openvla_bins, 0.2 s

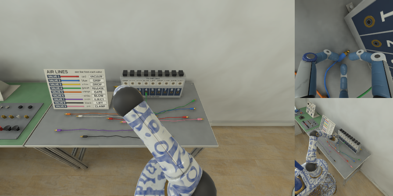R -113 37 939, 1 17 99, 88 -47 7, 27, tips 0 -22 132, 19 11 133, -19 11 133. Base. Head 0 48. Camera 1595, 0 -67 -74

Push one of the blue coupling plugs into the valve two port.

128 133 135 128 128 128 48 128 128 128 128 128 128 128 128 128 128 128 128 128 128
